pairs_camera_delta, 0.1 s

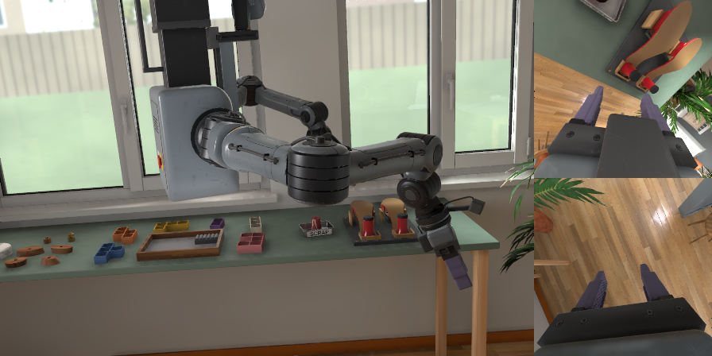R 404 202 1053, 46 88 12, -23 24 -94, 60. L 265 37 1760, 43 84 32, 79 -53 31, 68. Base. Camera 655, -8 -97 -23

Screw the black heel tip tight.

R: position x=+1 y=+0 z=+0 rotation rx=+0.0 ry=+0.0 rz=+0.0 | L: position x=-5 y=-2 z=-2 rotation rx=+0.2 ry=+0.2 rz=-1.1 | base forward=+0 left=+0 turn_left=+0.0
